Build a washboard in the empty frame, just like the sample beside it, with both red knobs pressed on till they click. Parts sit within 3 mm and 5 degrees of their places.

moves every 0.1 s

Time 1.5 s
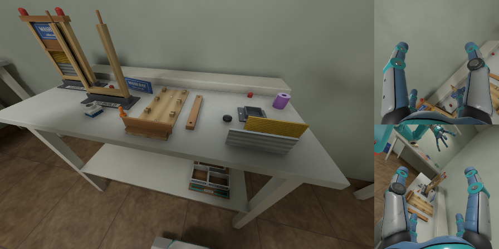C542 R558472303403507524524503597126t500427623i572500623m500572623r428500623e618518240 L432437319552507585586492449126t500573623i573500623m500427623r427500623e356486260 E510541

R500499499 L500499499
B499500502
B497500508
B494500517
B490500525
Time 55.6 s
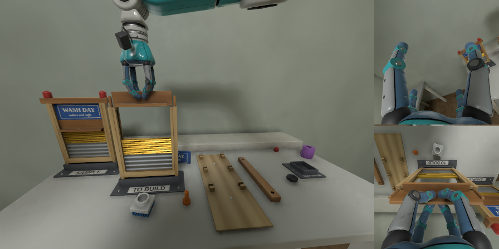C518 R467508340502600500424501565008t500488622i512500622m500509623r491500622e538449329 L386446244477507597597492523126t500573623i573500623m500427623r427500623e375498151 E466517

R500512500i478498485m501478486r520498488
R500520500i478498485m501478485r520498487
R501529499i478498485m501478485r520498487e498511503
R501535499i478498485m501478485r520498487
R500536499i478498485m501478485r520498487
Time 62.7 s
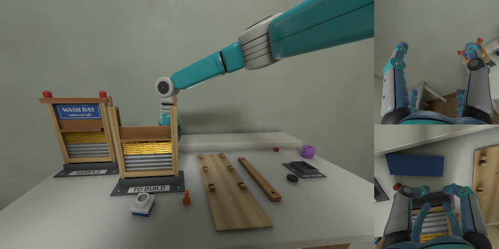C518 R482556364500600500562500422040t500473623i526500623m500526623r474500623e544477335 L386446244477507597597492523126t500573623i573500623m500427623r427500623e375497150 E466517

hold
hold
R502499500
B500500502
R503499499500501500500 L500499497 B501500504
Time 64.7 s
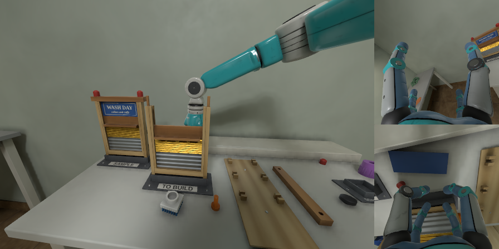C518 R508556363500600500548500412040t500473623i526500623m500526623r474500623e568472336 L383446238474507596596492527126t500573623i573500623m500427623r427500623e376500150 E466517

R525498496500504500500e522494497 L498499498 B504510521
R527499496500505500500e523494496 L499499498 B504511522
R527499494500505500500 B504512521
R527499493500505500500 L499499499 B504513521
R525499493500505500500 L499498498 B503513521
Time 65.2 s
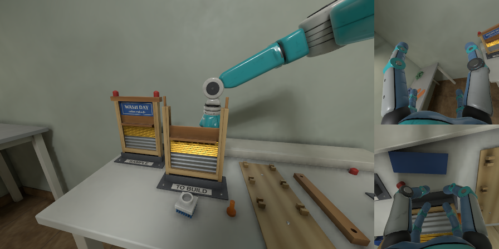C518 R522556360500600500540501408040t500473623i526500623m500526623r474500623e581469333 L382447238474507596596492527126t500573623i573500623m500427623r427500623e376502149 E466517

R524499494499505500500 L499499499 B503514520
R524499493499504500500 L500498498 B503515522
R521498493500504500500 L499498497 B503516520
R522499493500505500500 L498499500 B503517518
R522499492500504500500 B502517517
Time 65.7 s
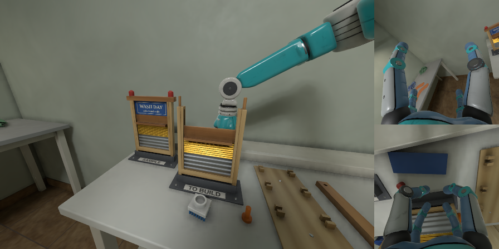C518 R535557356500600500531500405040t500474623i526500623m500526623r474500623e592467329 L381447238474507596596492527126t500573623i573500623m500427623r427500623e377502149 E466517

R522499492500504500500 L500499501500501500500 B502518514
R520498492500503500500 L501498500 B502518517
R515498494500503500500 B501519513
R515500495500503500500 L499499502 B500520511
R514499493500503500500 B500520513
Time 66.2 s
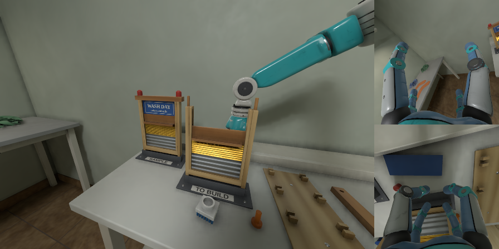C518 R545557353500600500525500403040t500474623i526500623m500526623r474500623e600465325 L381447238475507597596492526126t500573623i573500623m500427623r427500623e377502149 E466517

R510498494 L501498498 B500520512
R507498496500501500500 L499499500500501500500 B500521509
R507499497500502500500 L499499502 B500521506
R508499496 L501499503500501500500
R508499496500501500500 L502498503
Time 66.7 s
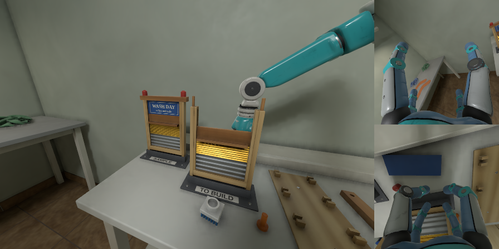C518 R548557351500600500523500403040t500474623i526500623m500526623r474500623e603464323 L381447239476508597597492524126t500573623i573500623m500427623r427500623e377502149 E466517

R505498497500501500500 L502498503501501500500
R502499499 L501499503
R501499500 L500499502500501500500
hold
L501499499
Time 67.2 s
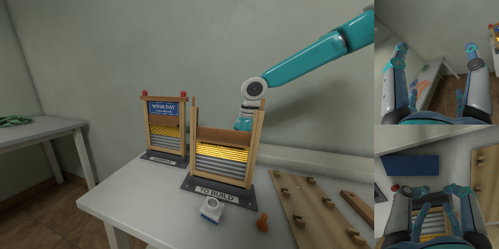C518 R550557350500600500522500402040t500474623i526500623m500526623r474500623e604464322 L381447241478507597597492523126t500573623i573500623m500427623r427500623e376501150 E466517

hold
hold
hold
R493506506503500498500 B500500500
R485514514505500497500
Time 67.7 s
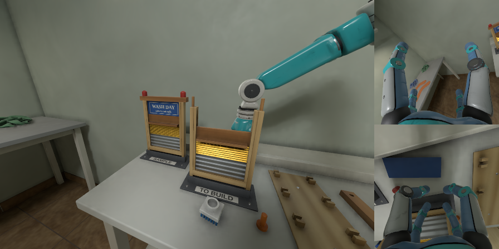C518 R547559353502600503522502402040t500474623i526500623m500526623r474500623e602465324 L381447241478507597597492523126t500573623i573500623m500427623r427500623e376502150 E466517

R477522521507500495500
R475526525510500494500
R477529521510499494500
R483528516509499495500
R491523508506500496500
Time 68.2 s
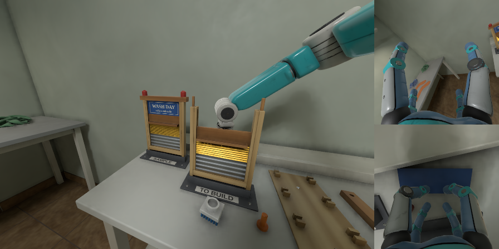C518 R536574364512598518524515404040t500474623i526500623m500526623r474500623e585476333 L381447241478507597597492523126t500573623i573500623m500427623r427500623e376501150 E466517

R498516502503500498500
R501511499
R500507499
R500503500
hold
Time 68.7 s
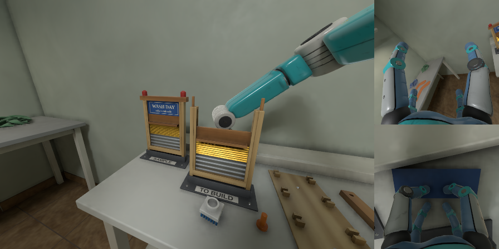C518 R536579364513597520524516404039t500474623i526500623m500526623r475500623e582480334 L381447241478507597597492523126t500573623i573500623m500427623r427500623e376502150 E466517

hold
Rm500500501
Rr499500501
R503500502501498500500
R506500504502495499500
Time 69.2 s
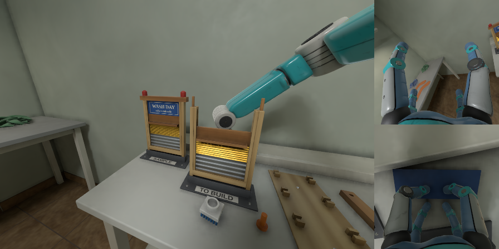C518 R536579364512597520525517405039t500474623i526500623m500526623r474500623e582480334 L381447241478507597597492523126t500573623i573500623m500427623r427500623e376502150 E466517

R508500505502493499500m500501501r499500501
R509500506502492499500
R509500506502492499500e504497499
R508500505502493499500r499500500e503497499
R508500505502494498500m500502500e503498499
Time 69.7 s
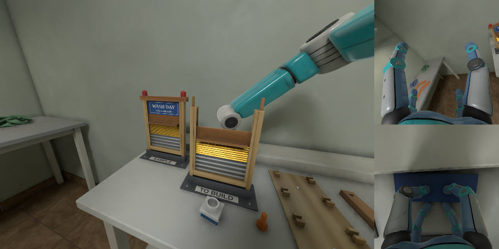C518 R540578368511596526539520410039t500474623i526500623m500525623r474500623e584478333 L381447241478507597597492523126t500573623i573500623m500427623r427500623e376502150 E466517

R507500504502494499500e503498499
R505500502
Rm500502501
hold
Rm500502501
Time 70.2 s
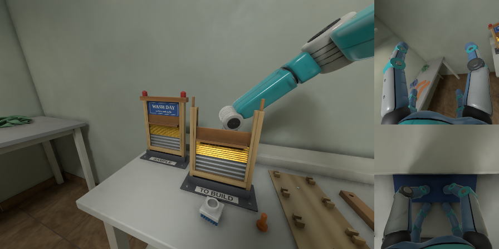C518 R541579369510596528543521412039t500474623i526500623m500526623r474500623e585478333 L381447241478507597597492523126t500573623i573500623m500427623r427500623e376502150 E466517

hold
R502500502
R502500503
Rm500502501
hold
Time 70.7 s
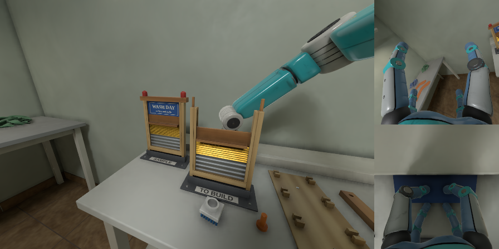C518 R541579369510596527543521412040t500474623i526500623m500527623r473500623e585478333 L381447241478507597597492523126t500573623i573500623m500427623r427500623e376502150 E466517

hold
R502496502
R503492502
R502489503r501500500
R502487503m500499500r503500500
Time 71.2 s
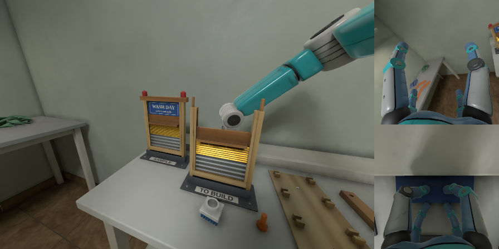C518 R542576369510596527543521412042t500473623i526500623m500529624r471500624e586477333 L381447241478507597597492523126t500573623i573500623m500427623r427500623e376502150 E466517

R502488504m500498499
R502489505500500500500m500497499r504500499
R503489507499500500500
R503489508497500501500m500496499r505500498
R504490509497500502500m500495499
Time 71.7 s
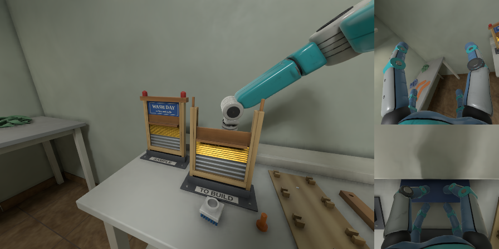C518 R542570371509597524543518412042t500473623i526500623m500529624r472500624e588474332 L381447241478507597597492523126t500573623i573500623m500427623r427500623e376502150 E466517

R504491509497500502500r506500499
R504492509496501501500m500494499r505500499
R504493510496501501500r505500499
R504495510496500501500m500495499
R505495510497500501500
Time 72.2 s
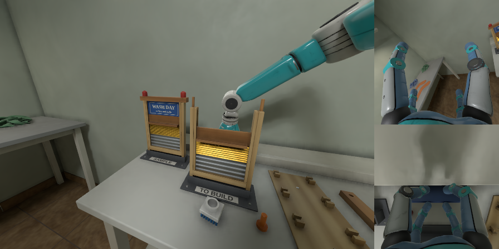C518 R544567375507599516542512410039t500473623i526500623m500526623r477500622e589472332 L381447241478507597597492523126t500573623i573500623m500427623r427500623e376502150 E466517

R505496510497500502500m500496499
R504497510496500502500m500497499r500500499
R504497510496500502500r497500500
R503497510497499502500m500499500r496500501
R504498510m500501500
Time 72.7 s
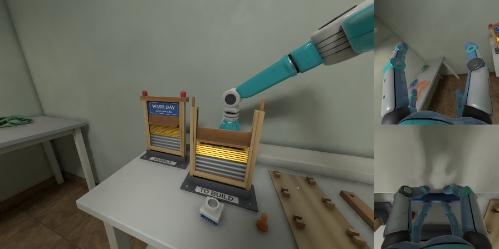C518 R546565381503599509542507410036t500474623i526500623m500523622r475500622e588473332 L381447241478507597597492523126t500573623i573500623m500427623r427500623e376502150 E466517

R504498508m500503501
R502498504
hold
Rm500502501
hold
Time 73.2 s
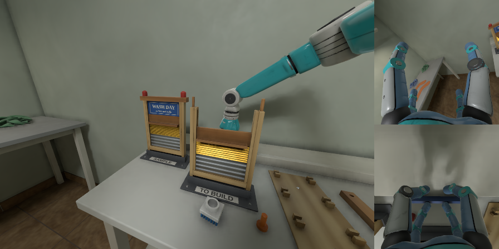C518 R546565382503599509542507410038t500474623i526500623m500525623r474500623e588474332 L381447241478507597597492523126t500573623i573500623m500427623r427500623e376502150 E466517

R501498500m500502501
R501491499
R499483497499500500500
R496482489497500501500
R494487481494500502500
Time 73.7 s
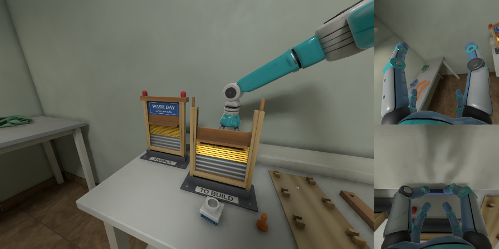C518 R545559379502600506542505409040t500474623i526500623m500527624r474500623e589471331 L381447241478507597597492523126t500573623i573500623m500427623r427500623e376502150 E466517

R494491482494500502500
R495494486495500502500
R497496492m500500499
hold
hold
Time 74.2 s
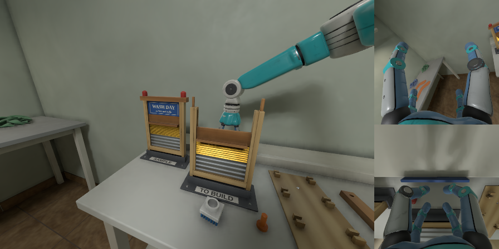C518 R543558374500600501542500409040t500474623i526500623m500526623r474500623e591470331 L381447241478507597597492523126t500573623i573500623m500427623r427500623e376502150 E466517

hold
R502506507499500500500e493504503
R503514514e488508505
R502519513
R502522507500501500500
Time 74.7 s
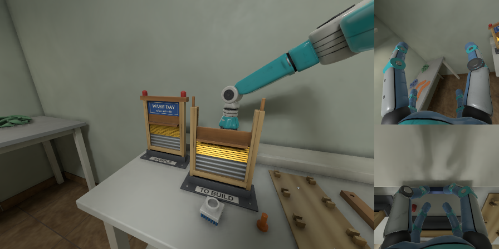C518 R544563378500600499542499409040t500474623i526500623m500526623r474500623e587473332 L381447241478507597597492523126t500573623i573500623m500427623r427500623e376502150 E466517

R501519501
R500513499
R500506500
R500501500
hold
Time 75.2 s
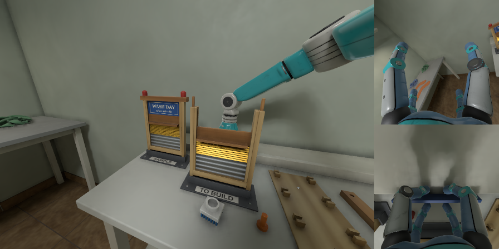C518 R544570379500600499541499409040t500474623i526500623m500526623r474500623e585477333 L381447241478507597597492523126t500573623i573500623m500427623r427500623e376502150 E466517

hold
Rt500504500i496500500m500496500r504500500
R500500500
Rt500504500i496500500r505500500
Rt500504500i496500500m500496500r505500500
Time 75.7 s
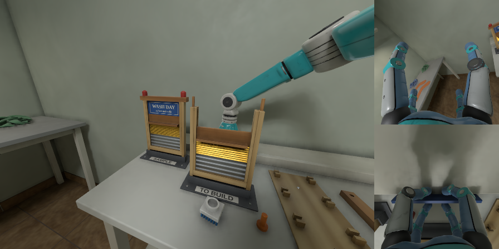C518 R544570379500600499541499409032t500478623i522500623m500523623r478500623e585478333 L381447241478507597597492523126t500573623i573500623m500427623r427500623e376502150 E466517

R501499499t500504500i496500500m500496500r505500500
Rt500504500i496500500m500496500r505500500
Rt500504500i496500500m500496500r505500500
Rt500504500i496500500m500496500r505500500
Rt500504500i496500500m500496500r505500500
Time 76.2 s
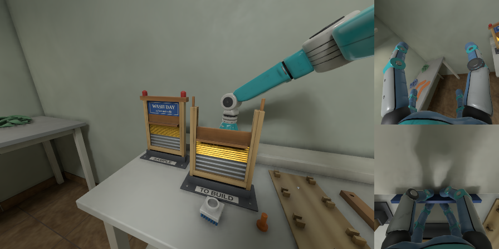C518 R544570379500600499541499409020t500484623i517500623m500517623r485500623e585477333 L381447241478507597597492523126t500573623i573500623m500427623r427500623e376502150 E466517

Rt500504500i496500500m500496500r505500500
Rt500504500i496500500m500496500r505500500
Rt500504500i496500500m500496500r501500499
Rt500499500i495500500m500495500r500500499
Ri501500500m500495500
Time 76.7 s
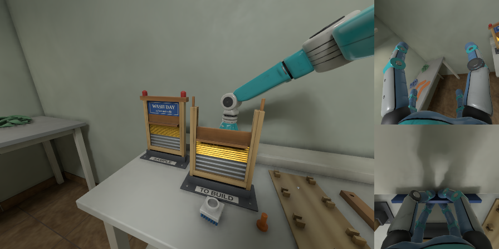C518 R544570379500600499541499409013t500487623i513500623m500513624r487500623e585477333 L381447241478507597597492523126t500573623i573500623m500427623r427500623e376502150 E466517

Rt500506497i492500496m500492496r511500495
R500497499t500514494i483500490m500484490r520500490
R500488499501500501500t500518490i476500484m500478484r525500484
R500478500503500501500r523500485
R501466499508500501500
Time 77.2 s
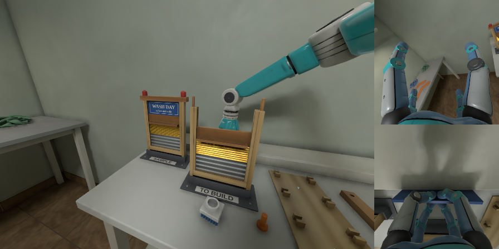C518 R544564379499600503541503409008t500489623i511500622m500510622r490500623e587475332 L381447241478507597597492523126t500573623i573500623m500427623r427500623e376502150 E466517

R501458497513500502500i478500486m500480486
R500457495517500503500
R498460491518500503500e524473483
R495459487517500503500e523477482
R493456483515500503500
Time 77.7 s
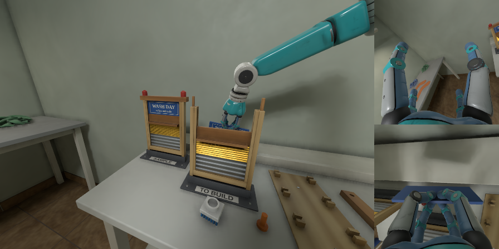C518 R543540375494594534541533415008t500489622i511500622m500510622r490500622e601460324 L381447241478507597597492523126t500573623i573500623m500427623r427500623e376502150 E466517

R492454479510500503500
R491453477504500503500
R489454475
R488456473498499501500
R487457471495499501500
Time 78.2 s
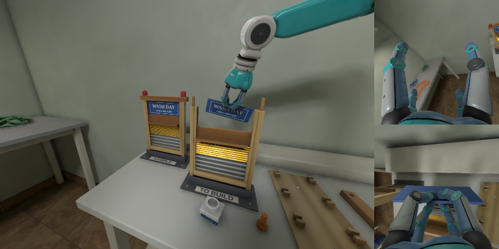C518 R537518364491591540540540417008t500489622i511500622m500510622r490500622e608453316 L381447241478507597597492523126t500573623i573500623m500427623r427500623e376501150 E466517

R487457470491499500500
R487461471487499498500
R486464472483500496500i479501486m501480487r523501484
R485467471482500495500e479487510
R485469470483500495500e478484508
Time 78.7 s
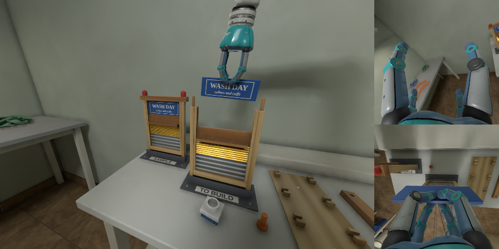C518 R529496345496599512541513410007t500489622i511500622m500510622r490500622e602447318 L381447241478507597597492523126t500573623i573500623m500427623r427500623e376501150 E466517

R486474470486500496500
R488482472491500497500i479501486m501481487r523501484
R492494480495500498500i479501486m501481487r523501484
R495502489i479501486m501481487r523501484
R498504495499500500500i479501486m501481487r523501484
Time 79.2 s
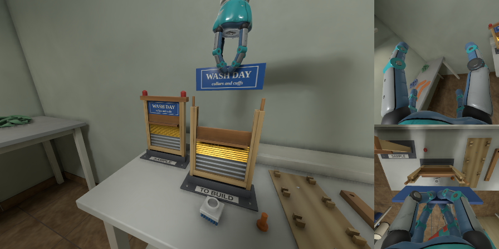C518 R524491334500600500542500409008t500489622i511500622m500510622r490500622e595443321 L381447241478507597597492523126t500573623i573500623m500427623r427500623e376502150 E466517

Ri479501486m501481487r523501484
R501499500i479502486m501481487r523501484
Ri479502486m501481488r523502484
Ri479502486m502481488r523502484
Ri479502486m502481488r523502484
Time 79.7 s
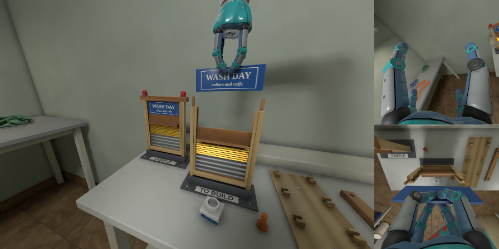C518 R524491334500600499541500409008t500489622i511500622m500510622r490500622e595443321 L381447241478507597597492523126t500573623i573500623m500427623r427500623e376502150 E466517

Ri479502486m502481488r523502484 E492499
Ri479502486m502481488r523502484 E469498
Ri479502486m502481488r523502484 E442497
Ri479502486m502481488r523502484 E426496
Rt501516490i479502486m502481488r523502484 E432496
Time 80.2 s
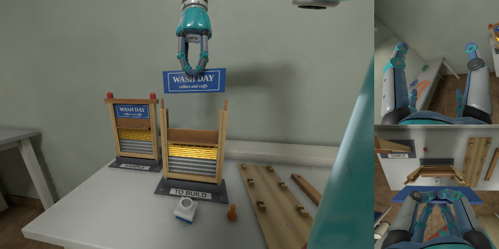C517 R498492337500600499562500421008t500489622i511500622m500510622r490500622e570443341 L381447213455507589589492545126t500573623i573500623m500427623r427500623e398502123 E452516

Ri479502486m502481488r523502484 E456497
Ri479502486m502482488r523502484
Ri479502486m502482488r523502484
Ri479502486m502482488r523502484
Ri479502486m502482488r523502484
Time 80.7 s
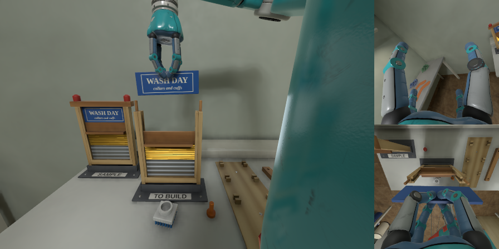C517 R486492337500600499570500429008t500489622i511500622m500510622r490500622e557444348 L383447200446507584583492555126t500573623i573500623m500427623r427500623e410502113 E446516

Ri479502486m502482488r523502484
Ri479503486m502482489r524502484
R500501500i479503486m502482489r524503484
R501507501501500502500t501516489i479503486m502482488r524503483
R501514502501499503500t501516489i479503486m503482488r524503483
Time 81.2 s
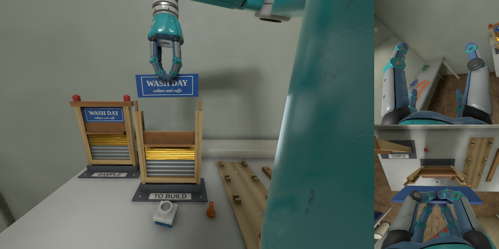C517 R486494337498600500570502429007t500490622i511500622m500510622r490500622e558444348 L383447200446507584583492555126t500573623i573500623m500427623r427500623e410502113 E446516

R501519501t501516490i479503486m503482489r524503484
R501520500t501516490i479503486m503482489r524503484
R500516499t501516490i479503486m503482489r524503484
R500511500t501516490i479503486m503482489r524503484
R501509500t501516490i479503486m503482489r524503484
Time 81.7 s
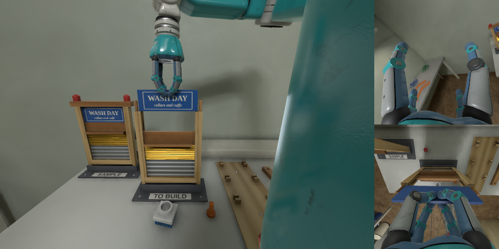C517 R486504337497600500571502429007t500490622i511500622m500510622r490500622e559447349 L383447200446507584583492555126t500573623i573500623m500427623r427500623e410502113 E446516

R501511499t501516490i479503486m503482489r524503484
R501519499t501516490i479503486m503482489r524503484
R500525500t501516490i479503486m503482489r524503484
R500523500t501516490i478503486m503482489r524503484
R501518500t501516490i478503486m503482489r524503484
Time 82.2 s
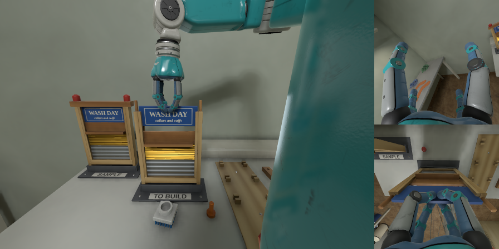C517 R486514337497600500571502429007t500490622i511500622m500510622r490500622e558451351 L383447200446507584583492555126t500573623i573500623m500427623r427500623e410502113 E446516

R501513500t501516490i478503486m503482489r524503484
R500508500t501516490i478503486m503482489r524503484
Rt501516490i478503486m503482489r524503484e498496499
Rt501516490i478503486m503482489r524503484
Rt501516490i478503485m503482488r524503483
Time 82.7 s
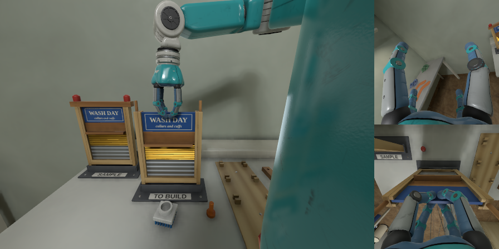C517 R486518337497600500571502429007t500490622i511500622m500510622r490500622e557451351 L383447200446507584583492555126t500573623i573500623m500427623r427500623e410502113 E446516

Rt501516490i478503485m503482488r524503483
Rt501511494i485502491m502488493r516502490
Rt500503499i496501498m501497499r504501498
R501498500t500499500i501500500m500501500r499500500
R501496500t500498500i502500500m500502500r498500500
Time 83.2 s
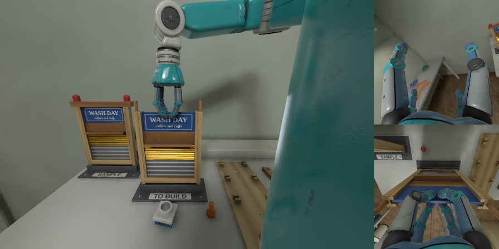C517 R486518337497600500571502429011t500488623i513500623m500512623r488500623e557451351 L383447200446507584583492555126t500573623i573500623m500427623r427500623e410502113 E446516

R500493499500501500500t500497500i503500500m500503500r497500500
R500487499501502500500t500495500i505500500m500505500r494500500
R501479500501504501500t500485500i515500500m500516500r484500500
R501468502502506503500t500478500i522500500m500522500r478500500
R503462507504508504500t500481500i520500500m500521500r479500500
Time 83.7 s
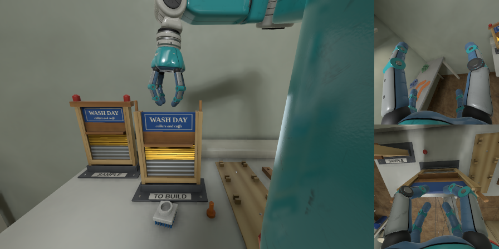C517 R486507338494600503565506424047t500469623i529500623m500529623r471500623e559448350 L383447200446507584583492555126t500573623i573500623m500427623r427500623e410502113 E446516

R508465519506510506500m500513500r487500500
R516473529507512507500
R526484531509513507500i503500500
R533493529510513507500
R537502525509514506500
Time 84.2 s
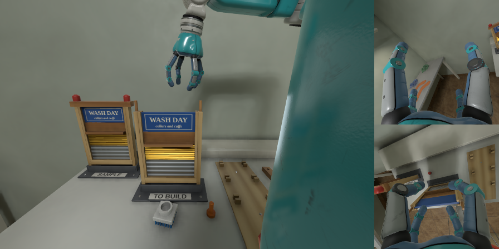C517 R498497354484596521544526414063t500462623i538500623m500538623r462500623e577449344 L383447200446507584583492555126t500573623i573500623m500427623r427500623e410502113 E446516

R539509520508515505500
R541514517507516504500
R543517514506517503500
R543520511503518502500
R542523509500518501500e528510477
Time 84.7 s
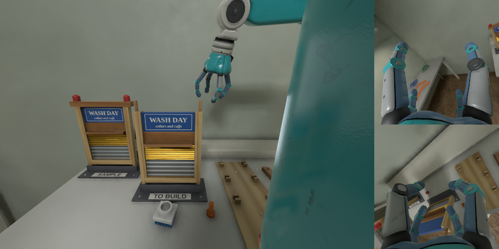C517 R521507362488593535512537408063t500462623i539500623m500538623r462500623e598454332 L383447200446507584583492555126t500573623i573500623m500427623r427500623e410502113 E446516

R541525507499518501500e525510477
R540526504499519502500e523506475
R540528501499519501500e520504476
R539529498498518501500e517504477
R538530496497518502500
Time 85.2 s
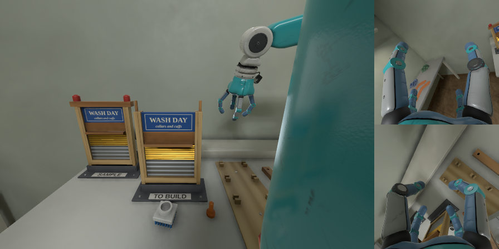C517 R544523363498594535478534408063t500462623i539500623m500538623r462500623e610458318 L383447200446507584583492555126t500573623i573500623m500427623r427500623e410502113 E446516

R536530494496517502500
R534530492493516501500
R532531490491516501500e507502488
R529531487490515502500e502495492
R527530484489514503500e496483497
